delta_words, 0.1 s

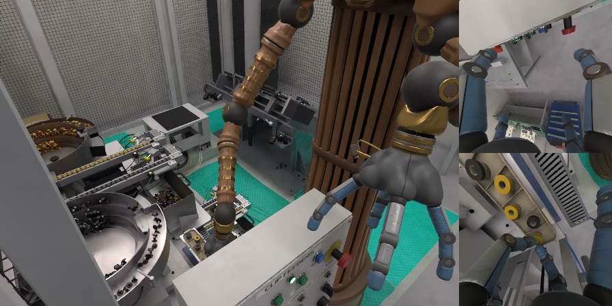R -97 1079 691, -15 97 -17, 71 -1 -70, 5, tips 0 -12 177, 141 0 162, 0 12 177, -141 0 161. L 241 459 335, -23 92 -33, 40 40 83, 195, tips 0 110 179, 110 0 179, 0 -110 179, -110 0 179. Base. Camera 1220, -3 58 81, 100 5 0

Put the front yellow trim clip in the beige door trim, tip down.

R right 1 tipaway 0 open 10t500494502i504500496m500504501r496500497 L right 0i500500500 B500500500
